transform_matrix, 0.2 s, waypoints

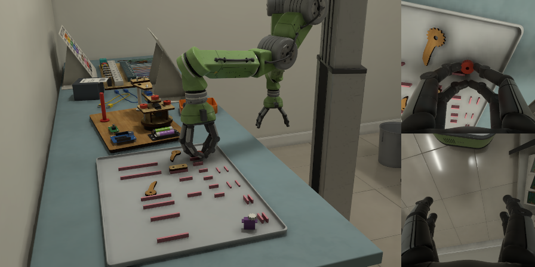R 71 -458 598, 0 0 -100, 99 13 0, 126, tips 18 -74 147, 18 74 147, -18 74 147, -18 -74 147. L 361 454 841, -5 9 -99, -89 -46 0, 18, tips 18 15 146, 18 -19 146, -18 -5 142, -18 7 143. Base. Camera 270 1523 1314, 8 -93 -36, -100 -7 -3
right matrix: -0.132 0.991 0.000 0.071 0.991 0.132 0.002 -0.458 0.001 0.001 -1.000 0.598; gripper: 0.126; thumb: 0.018 -0.074 0.147; index: 0.018 0.074 0.147; middle: -0.018 0.074 0.147; ring: -0.018 -0.074 0.147
left matrix: 0.458 -0.888 -0.051 0.361 -0.883 -0.461 0.089 0.454 -0.103 0.004 -0.995 0.841; gripper: 0.018; thumb: 0.018 0.015 0.146; index: 0.018 -0.019 0.146; middle: -0.018 -0.005 0.142; ring: -0.018 0.007 0.143
base: 0.000 0.000 0.000

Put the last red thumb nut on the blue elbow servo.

right matrix: -0.131 0.991 0.000 0.071 0.991 0.131 0.002 -0.458 0.002 0.000 -1.000 0.598
left matrix: 0.458 -0.887 -0.050 0.360 -0.883 -0.461 0.090 0.454 -0.103 0.003 -0.995 0.846; gripper: 0.003; thumb: 0.018 0.005 0.143; index: 0.018 -0.005 0.142; middle: -0.018 -0.003 0.142; ring: -0.018 0.005 0.142
